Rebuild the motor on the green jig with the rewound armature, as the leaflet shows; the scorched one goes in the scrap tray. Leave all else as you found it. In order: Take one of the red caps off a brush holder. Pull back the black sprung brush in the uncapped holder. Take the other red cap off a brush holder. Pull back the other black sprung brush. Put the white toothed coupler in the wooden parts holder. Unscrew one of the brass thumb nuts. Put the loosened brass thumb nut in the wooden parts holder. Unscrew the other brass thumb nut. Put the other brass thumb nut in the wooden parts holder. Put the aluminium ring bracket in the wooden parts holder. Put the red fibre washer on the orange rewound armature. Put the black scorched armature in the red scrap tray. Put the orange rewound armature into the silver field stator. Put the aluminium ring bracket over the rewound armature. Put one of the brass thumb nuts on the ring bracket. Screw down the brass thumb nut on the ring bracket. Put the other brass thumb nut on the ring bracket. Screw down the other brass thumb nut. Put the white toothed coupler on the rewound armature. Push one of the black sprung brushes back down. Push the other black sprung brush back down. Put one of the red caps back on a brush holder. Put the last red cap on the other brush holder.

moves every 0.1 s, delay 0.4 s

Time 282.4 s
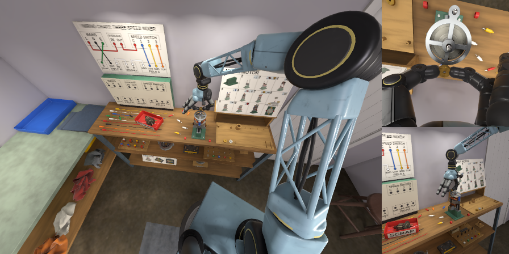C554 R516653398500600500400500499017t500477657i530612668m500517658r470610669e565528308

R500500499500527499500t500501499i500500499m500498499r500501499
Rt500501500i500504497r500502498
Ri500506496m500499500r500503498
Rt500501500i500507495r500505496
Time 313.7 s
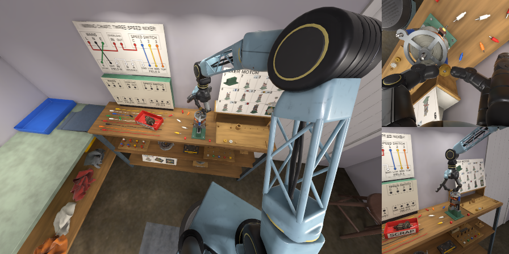C554 R517653399500600499441501581021t500476658i530609670m500520659r470607670e555525305

R499501498500452500500t500497500i500506496m500503500r500503498e524510511
R500501498500453501500t500499500r500511493
R500501499500453501500i500512491m500501501r500514490
R499500498501452500500i500510492r500513490
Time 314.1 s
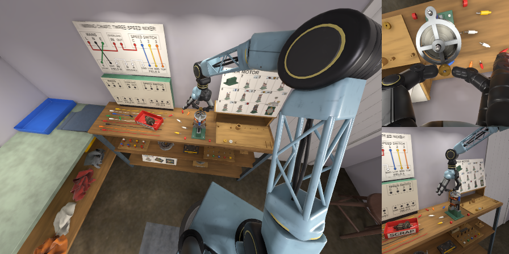C554 R516653398500600499404500526026t500474658i530608670m500523659r470606671e562527307

R500501498501454500500i500509492r500508493
R500501499500469500500i500505496r500505496
R500500499500487500500i500505496r500503497
hold
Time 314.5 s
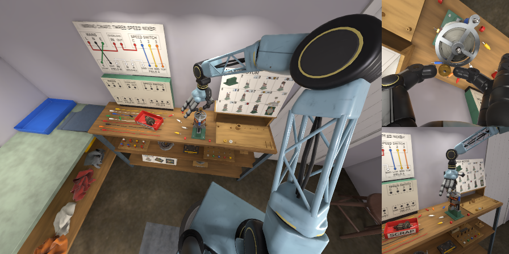C554 R516653398500600500410500457030t500472658i530617664m500525660r470617663e571530310

hold
R500501499500503500500t500501500i500502498m500499500r500501499
R500501499500505500500t500505500m500496500
R499500499500507500500t500503499i500499500m500495498r500500501
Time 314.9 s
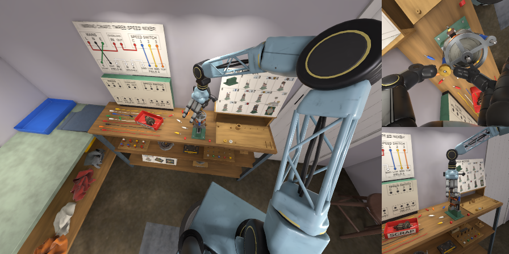C554 R516653398500600500432500426030t500472658i530622659m500525660r470624658e576532312

R499500499500512500500t500511495i500495504m500483492r500497503
R500501499500526500500t500499500i500501499m500499500r500500501
R500500499500540500500t500505498i500499501m500492497r500497502
R500500499500547500500t500512494i500494505m500482490r500494505
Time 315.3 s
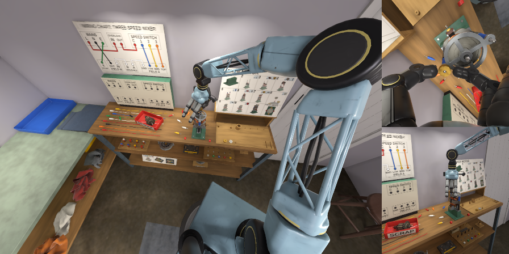C554 R517653398500600500429500430026t500474658i530624657m500523660r470625657e575532312

R500501500500548500500t500516492i500492506m500477486r500492507
R500500500500548499500t500511494i500492506m500482490r500493505
R500500499500547499500t500510496i500492506m500485494r500495504
R500500499500546500500t500507497i500492505m500489496r500495503
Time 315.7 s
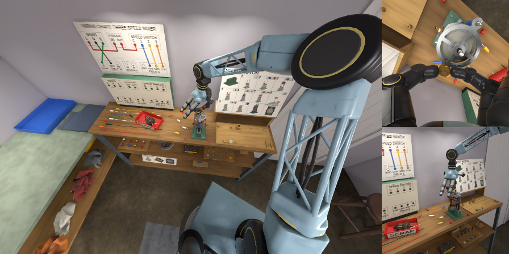C554 R516653398500600500409500459020t500476657i530623658m500519658r470623658e571530310

R500500499500546500500t500505499i500492505m500492498r500494504
R500501499500546500500t500503499i500492505m500494498r500494503
R500501499500541500500t500502500i500492505m500496499r500494504
R500501499500523500500t500502500i500492504m500497500r500496502
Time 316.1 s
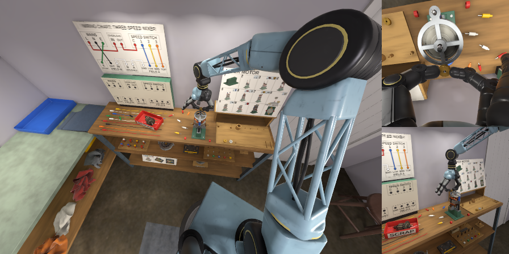C554 R517653398500600500407500537017t500478657i530612667m500518658r470611668e563527308

R500501499500507500500t500501500i500497502m500498500r500498501
Ri500503498r500503498
Rt500501500i500508496m500499500r500505497
R500501499500498500500i500505497r500503498
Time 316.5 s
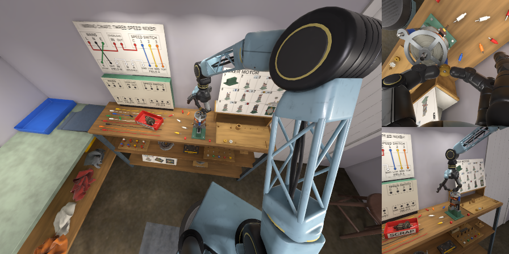C554 R517653399500600500446500584018t500477657i530602673m500519659r470604672e556525305

R500501499500496500500t500501500i500498501m500499500r500498501
R500501499500489500500t500499500i500494503m500500499r500496502
R500502499501473500500m500501500
R499501499501458500500t500498500
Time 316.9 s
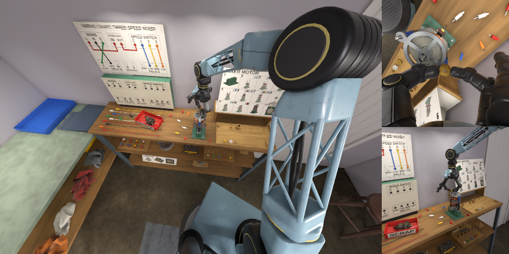C554 R517653399500600500448500585020t500476658i530605671m500519659r470606671e556525305

R499501498500452500500m500501500
R499500498500452500500t500496500m500504500
R500500499500453500500t500495500
R500500499500453500500t500497500i500506497r500505497
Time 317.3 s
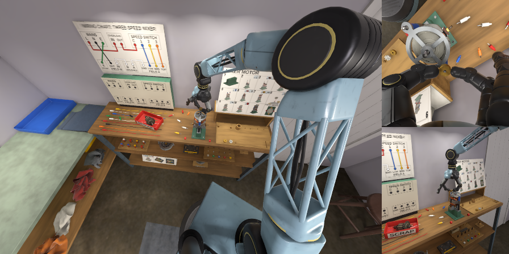C554 R517653398500600500426500567022t500475658i530600674m500520659r470603672e558526306

R499501499500452500500t500499500i500514492m500502500r500513492
R499501498500452500500t500501500i500518488r500515490
R500500498500452501500i500515489r500514490
R500500498500459501500i500511491r500510492
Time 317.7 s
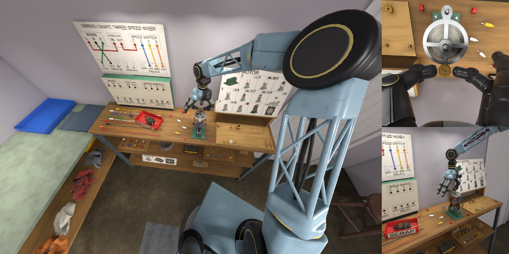C554 R517653398500600500400500502029t500472658i530600674m500524660r470603672e565528308

R500501499500477500500
R499501498500493500500i500504497
Rr500502498
R500500499i500501499
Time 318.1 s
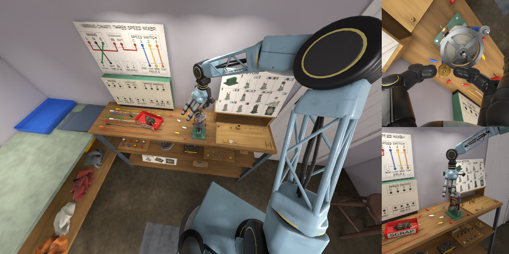C554 R517653398500600500423500436030t500472658i530619662m500525660r470620661e573531311

Rt500502500m500498500
R499500499500502500500t500505500m500495500
R500501499500505500500t500502500m500498500
R500501499500508500500t500507497i500497503m500489495r500501499
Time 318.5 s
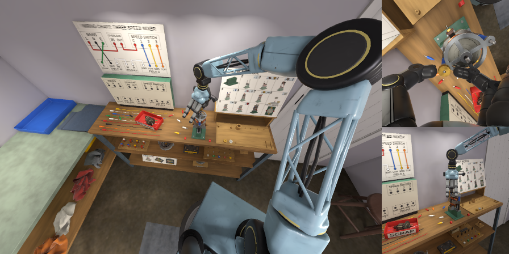C554 R517653398500600500432500427030t500472658i530624657m500525660r470622659e575532312

R500500499500514499500t500515492i500494505m500477487r500498502
R499500499501529499500t500521488i500493506m500470480r500494505
R499499500501542500500t500515492i500492506m500477486r500491507
R499499499500547500500t500514494i500492506m500480490r500491507
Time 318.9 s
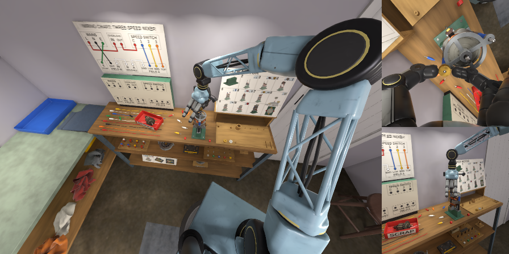C554 R517653398500600500428500430024t500475658i530624657m500522660r470622659e575532312

R500500499500548500500t500511495i500492506m500484493r500494504
R500500500500548500500t500508497i500492505m500489496r500497502
R500500499500547500500t500505498i500492505m500493498r500498501
R500501500500546499500t500503498i500492505m500495498r500496502
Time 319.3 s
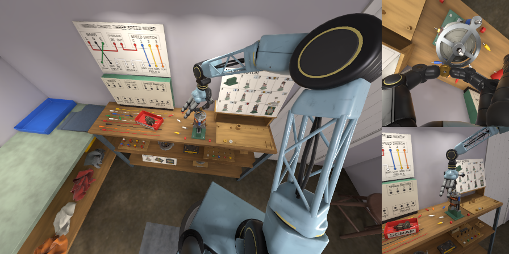C554 R517653398500600500404500471016t500478656i530616664m500518657r470613667e570529310

R500501499500546499500t500502499i500492505m500497499
R500500499500546500500t500502499i500493503m500498499r500496502
R500500499500538500500t500501500i500498500m500499500
R500501499500519500500i500504498m500499500r500499500
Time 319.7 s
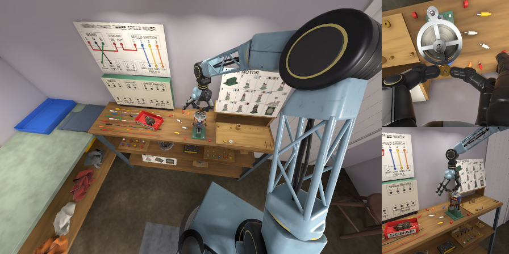C554 R517653398500600500408500540018t500478657i530606671m500519659r470608670e562527307

R500501499500505500500i500509496m500499500r500503498
Rt500501500i500510495r500507495
Ri500508494m500499500r500509494
Ri500506495r500508495
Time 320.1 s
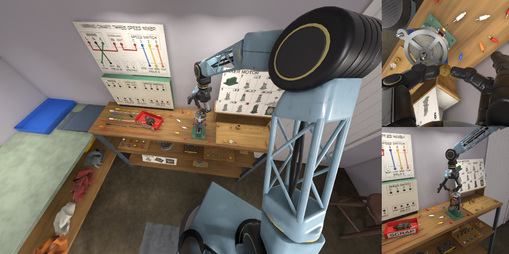C554 R517653399500600500447500585020t500477658i530599674m500520659r470603672e556525305

Ri500504497r500504498
R499501499500497500500t500501500i500500501r500498501
R499501499500492500500t500499500i500496503m500500499r500495503
R499501499500478500500m500501500
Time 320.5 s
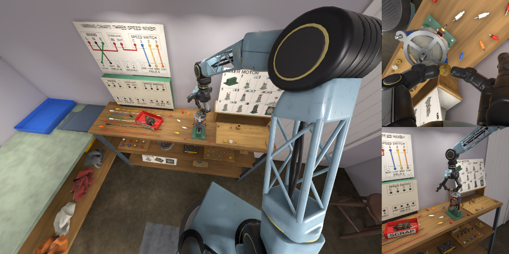C554 R517653399500600500448500585020t500477658i530610668m500520660r470610667e555525305

R499501499500462500500t500499500i500497502r500498501
R500501499501454500500t500498500m500502500
R500500499501452500500t500497500m500503500
R499500498500452500500t500496500m500504500
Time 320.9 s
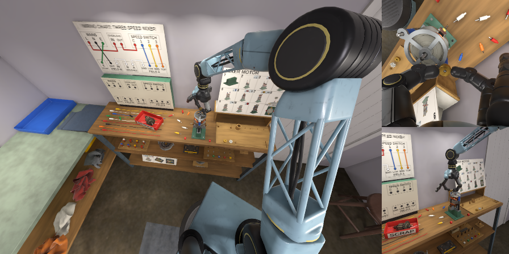C554 R517653398500600499440500580021t500476658i530610668m500520659r470610668e556525305

R499500498500452500500t500497500i500504498r500504498
R500501499500453500500t500499500i500509493r500510494e524512513
R500501498500453500500i500511492r500511492
R500501499500453500500i500510492r500510492
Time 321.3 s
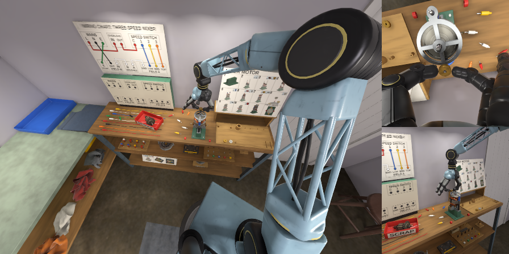C554 R517653398500600500403500524026t500474658i530609669m500523660r470608669e562527307

R499501498500455500500i500507494r500507494
R500500499500470501500i500504496
R500500499i500503497
R499500498500499500500r500501499
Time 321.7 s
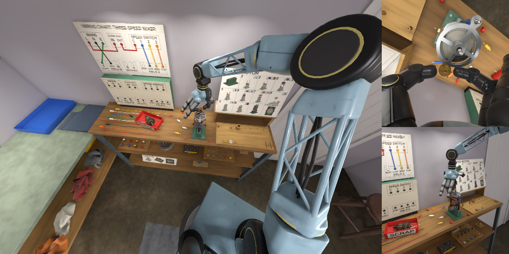C554 R517653398500600500411501455030t500472658i530618662m500525660r470618663e570530310

Rr500501499
hold
hold
R500501499500502500500t500503500m500497500
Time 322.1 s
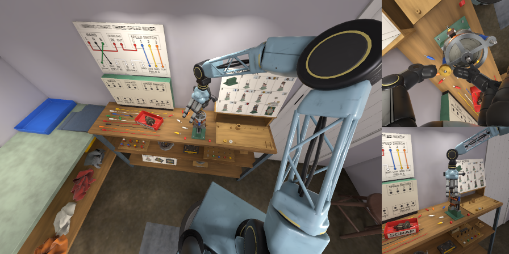C554 R516653398500600500432500427030t500472658i530624657m500525660r470624658e576532312

R499501499500504500500t500505500m500496500
R499500499500507500500t500501500m500500501
R499500499500512500500t500506497i500497503m500491496r500497502
R500500499500526500500t500514493i500494505m500478488r500493506
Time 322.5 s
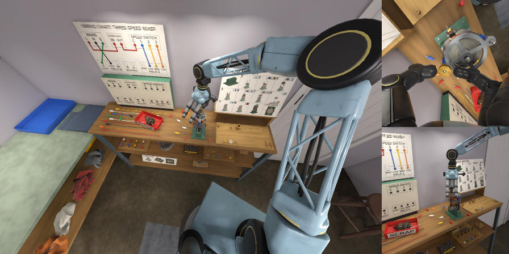C554 R517653398500600500432500427030t500472658i530624657m500525660r470624657e576532312

R500500500500540500500t500521488i500493506m500468479r500492506
R500500499500547499500t500518491i500492506m500474484r500492506
R500500499500548499500t500516493i500492506m500477488r500492506
R500500499500548500500t500512495i500492506m500482491r500492505
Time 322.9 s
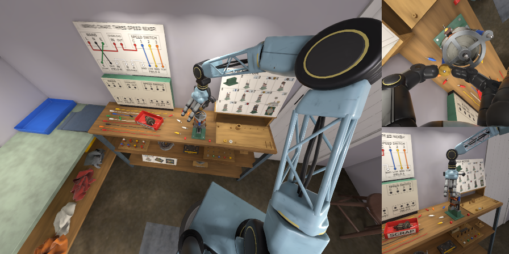C554 R516653398500600500421500439020t500476657i530623658m500519658r470622659e574532312

R500500499500547500500t500509496i500492505m500486494r500492505
R500501500500546500500t500505498i500492505m500491497r500492505
R500501500500546500500t500502499i500492505m500496499r500492505
R500501499500546499500t500501499i500492505m500498499r500492505
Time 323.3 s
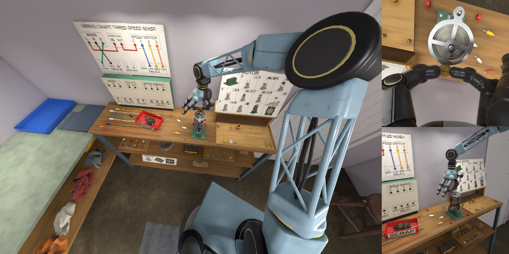C554 R517653398500600500400500503016t500479657i530613666m500518658r470613666e567529309

R500501499500541499500t500501500i500493504m500499500r500492504
R499501499500524500500t500501500i500498501r500498501
Rt500501500i500504497m500499500r500505497
Ri500508495r500510495
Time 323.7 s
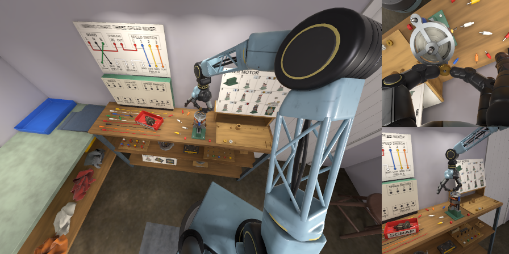C554 R517653399500600500425500566018t500477657i530604672m500519659r470603672e560526307

Rt500501500i500510494r500511494
R499501499501499500500i500504498r500504498
R500501499501496500500t500501500i500496502m500499500r500495502
R499501499500489500500t500499500i500493504m500501500r500492504
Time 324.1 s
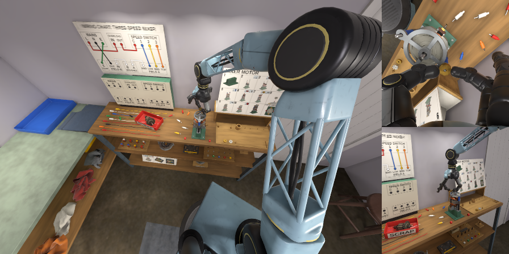C554 R517653399500600499448500585021t500477657i530602673m500520660r470601673e555525305

R499501499500473500500
R499501499500459500500t500498500m500501500r500498501
R500500498500453500500m500502500
R500500499500452500500t500496500m500504500
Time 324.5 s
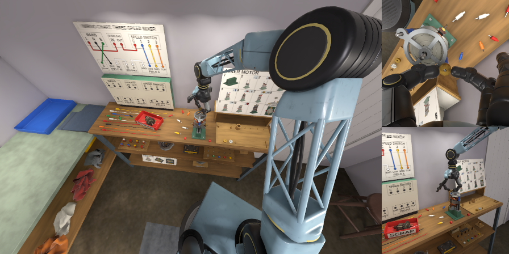C554 R517653399500600500446500584021t500476658i530607670m500521660r470606670e556525305

R499500499500452500500m500503500
R499501498501452500500
R500501498501453500500t500499500i500510494m500501500r500511494
R500500498500453500500i500515490r500514491
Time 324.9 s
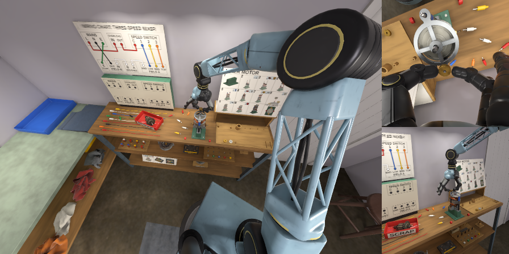C554 R517653398500600500407500537025t500474658i530602673m500522660r470601673e561527307

R500500499500452500500i500516489r500515490
R500501499500458500500i500513491r500513491
R500501498500476500500i500509493
Rr500506495
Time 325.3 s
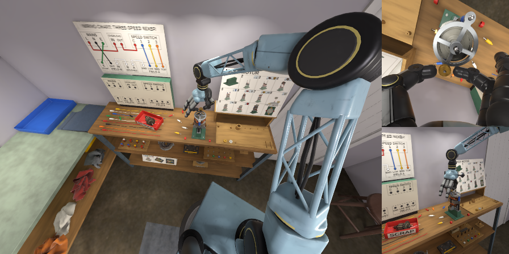C554 R517653398500600500406501467030t500472657i530607670m500525660r470607670e569529309

hold
R499500499i500501499
Ri500501499
Rt500501500m500499500
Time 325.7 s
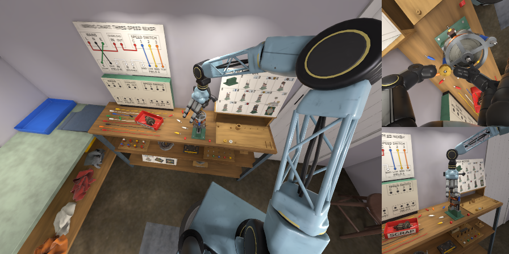C554 R517653398501600500432501426031t500471657i530623659m500525660r470622659e575532312

R499501499500502500500t500504500m500496500
R499501499500504500500t500505500m500495500
R500500499500506500500
R500500499500508500500t500503499i500499501m500494497r500499501
R500500499500521500500t500509496i500493506m500484492r500494505
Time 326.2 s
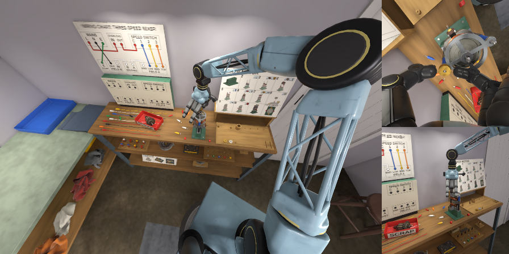C554 R517653398501600500432500427030t500472657i530624657m500525660r470624657e575532312

R500500499500537500500t500513493m500479487r500493506
R499500499500546500500t500511494i500492506m500482490r500492506
R500500499500548500500t500511495i500492506m500484492r500492506
R500500499500548500500t500508497i500492506m500488495r500492506
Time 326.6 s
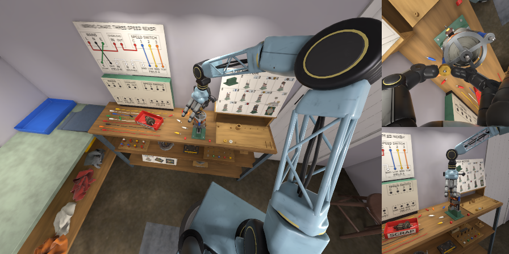C554 R516653398500600500426500433021t500476657i530624657m500520660r470624657e574531312

R499499499500548499500t500506498i500492505m500491497r500492505
R499500499500547499500t500504499i500492505m500493498r500492505
R499501498500547500500t500503499i500492505m500495498r500492505
R500501497501547500500t500502500i500492505m500497499r500492505
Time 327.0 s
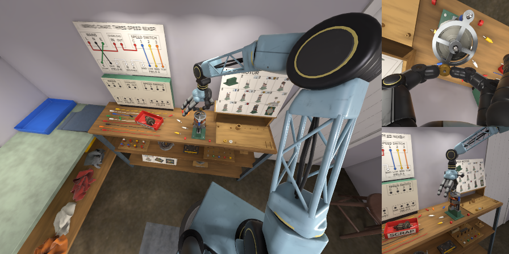C554 R517654398500600499401500488018t500477657i530615664m500518659r470615665e567529309

R500500499500544499500t500501499i500494503m500498499r500495503
R499501500500529500500t500501499i500500499m500499499r500500499
Ri500506496m500498499r500506496
Rt500501500i500510494m500499500r500509494
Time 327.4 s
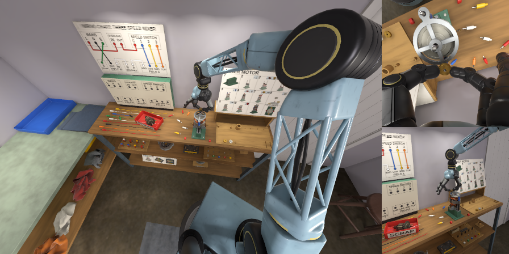C554 R517653399500600499417500555018t500477657i530605671m500518659r470605671e560526307

Ri500510495r500509495
Rm500498499r500506496
Rr500503498
R499501498500498499500i500498501m500499500r500499500
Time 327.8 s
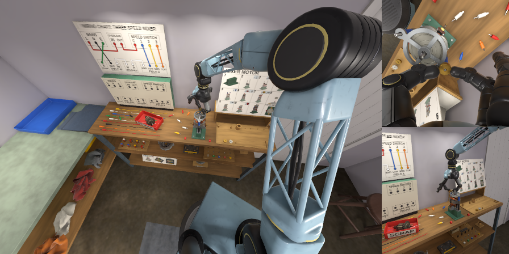C554 R517653399500600500448500585020t500477657i530602672m500520660r470603672e555525305

R499501498500494499500t500500499i500499500m500501500r500497502
R499500498500481500500t500499500i500499500
R499501499500465500500i500499500m500501500
R500501499500455500500t500498500m500501500
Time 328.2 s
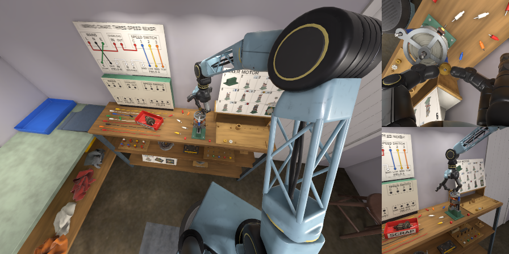C554 R517653399499600500447500585020t500476657i530613667m500520660r470611667e555525305

R499501499500452500500t500497500m500502500
R499500499500452501500t500496500m500503500
R500500498500453501500t500496500
R500500498500453500500t500498500
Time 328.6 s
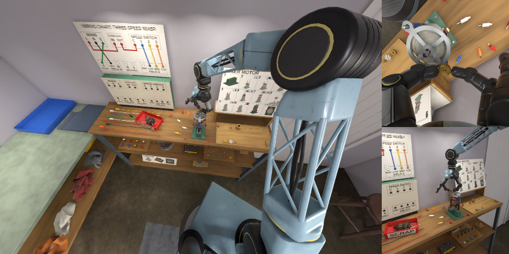C554 R517653399500600500426500567023t500475657i530610668m500521660r470609669e558526306

R500501498500452500500t500500501i500507495m500502500r500508495e523513511
R499500499500452500500i500510493r500512492
R500501499500453501500i500510493r500512491
R499500499500467501500i500508494r500508494
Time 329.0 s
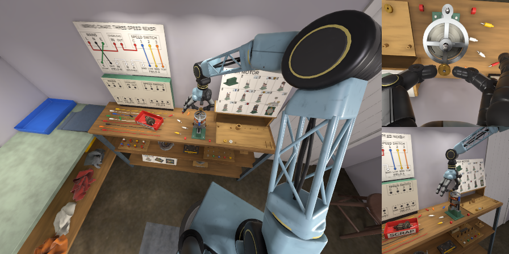C554 R516653398500600500400500502029t500472657i530610668m500524660r470609669e565528308

R500501498500486500500i500505496r500505496
Ri500504497
Rr500501499
Rt500501500m500499500
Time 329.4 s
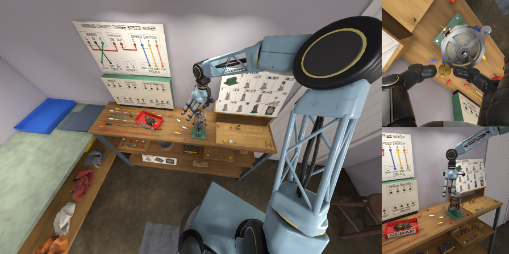C554 R516653398500600500423500436031t500472658i530619662m500525660r470619662e574531311

R499500499500502500500t500504500m500496500
R499500499500504500500t500505500m500495500r500502498
R500500499500506500500t500503499m500494498r500502498
R500500499501509500500t500511494i500498502m500482490r500499501
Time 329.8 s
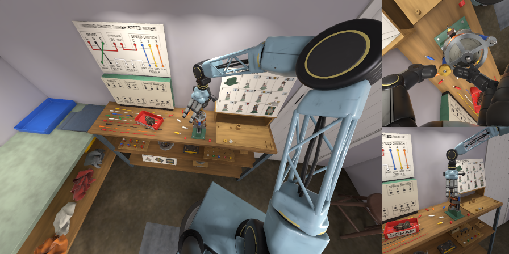C554 R517653398500600500432500427031t500472658i530625657m500525660r470624658e575532312

R500500499501521500500t500514492i500493506m500478487r500495504
R500500499500537500500t500511495i500490508m500483491r500491507
R499499499500546500500t500511495i500490508m500484492r500491507
R499500498500548500500t500510496i500492506m500487495r500492506
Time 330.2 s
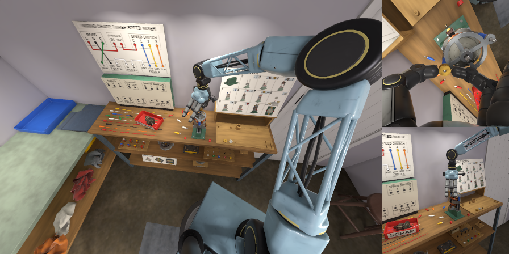C554 R516653398500600500428500430023t500475658i530624658m500521660r470622659e575532312

R500500498500549500500t500508497i500494504m500489496r500493505
R500500499500548500500t500505498m500493497r500496503
R499501500500547499500t500503499i500498502m500495498
R499502500500547499500t500502500i500496503m500497499
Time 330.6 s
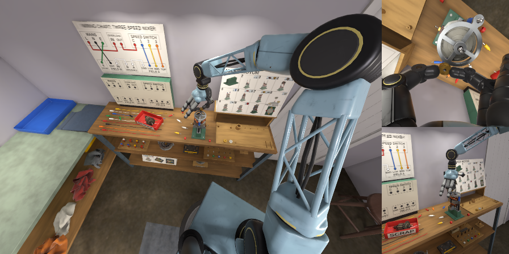C554 R516653399500600500404500470017t500477657i530614666m500517658r470614666e569529310

R499502498500547500500t500502500i500497502m500499500
R499502497500544500500t500501500i500502499r500502499
R500501498500529500500t500501500i500506496m500499500r500504497
R499501499i500508495m500501500r500506496
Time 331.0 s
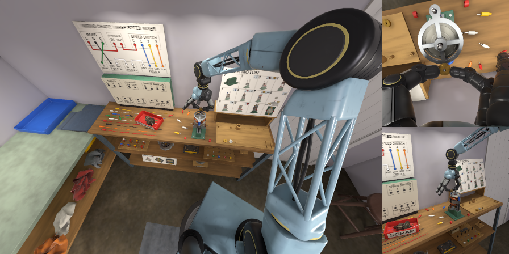C554 R517653399500600500408500540018t500477657i530609670m500518659r470608670e562527307

Rt500501500i500507495r500506495
Ri500507495r500505496
Ri500504497m500499500r500503498
Rt500501500i500499501r500500501
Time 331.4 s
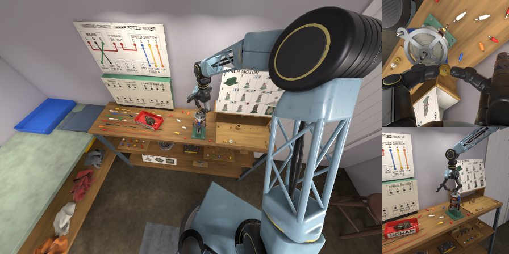C554 R517653399500600500446500584020t500477657i530609670m500519659r470609669e556525305

Rt500499500i500497503m500500501r500497503
Rm500501500
Rt500499500
Rt500499500m500502500
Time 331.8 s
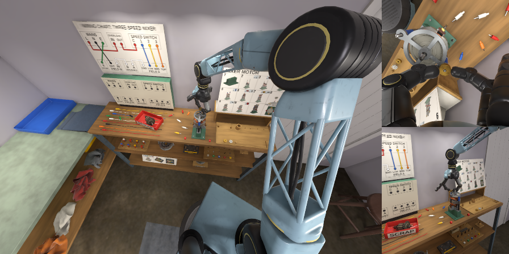C554 R517653399500600500447500585021t500476657i530616665m500521659r470616664e555525305

Rt500497500m500503500
Rt500496500m500504500
Rt500496500
Ri500502498r500503498
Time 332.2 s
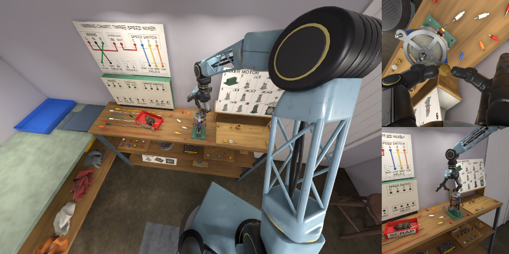C554 R517653399500600500447500585023t500475657i530612668m500522660r470611668e555525305

Rt500499500i500507494r500505496
Ri500506495r500505496
R500499499t500501500i500507494r500505496
R500492499i500514489r500506495
R500482499r500513489
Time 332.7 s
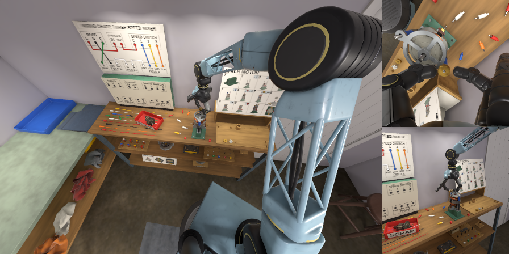C554 R517653399500600500447500585031t500471657i530611668m500525660r470611668e555525305

R504474497r500512490
R508472495500499500500i500505496
R510481494500489500500t500500501i500503497r500504496
R511493494500477500500
